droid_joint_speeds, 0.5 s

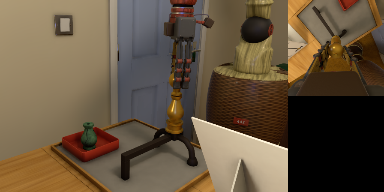R joints 17 10 31 87 0 52 35, 580 -168 258, 0 -1 -100, -79 -62 0, 49. Torso joints 265. Camera 1298 68 428, -86 -42 -29, -44 90 3

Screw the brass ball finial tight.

[0.00, 0.01, 0.00, 0.00, 0.00, 0.01, 1.94, 0.71, 0.000]
